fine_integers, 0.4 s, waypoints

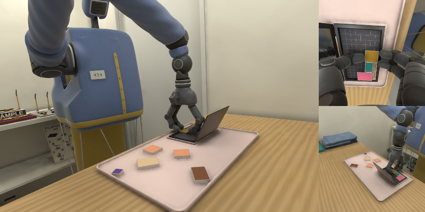R 510 158 17, -1 0 -100, -98 -22 1, 34, tips 0 -29 159, 15 28 160, -15 28 160. Camera 1055 -328 260, -81 55 -18, 57 82 -7
50970,15842,1748,24480,-19604,-50,3450,0,-2938,15891,1517,2765,15995,-1517,2758,16009

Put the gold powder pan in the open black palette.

51154,15096,3526,23797,-20432,-80,2514,0,-2446,15891,1517,2333,15996,-1517,2357,16014
